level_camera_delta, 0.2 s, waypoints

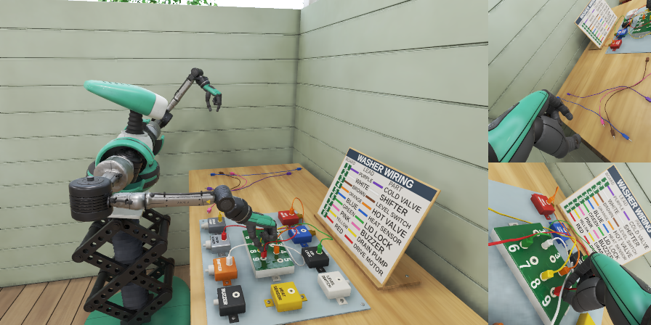R 59 515 732, 17 98 -12, 85 -9 53, 0, tips 15 38 124, 16 55 126, 6 44 74, -10 41 66, -21 40 59. L -169 214 1589, 0 100 -1, -93 0 36, 16, tips 15 -25 124, 16 -68 125, 7 -43 74, -10 -40 65, -21 -39 60. Base. Camera 594, 0 32 95, 100 0 0

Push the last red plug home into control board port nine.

R499511500500500500500t500505499i501494498m500500497r500500497l500500497 L500500500500500500499t500499500i500500500m500500500r500500500l500500500
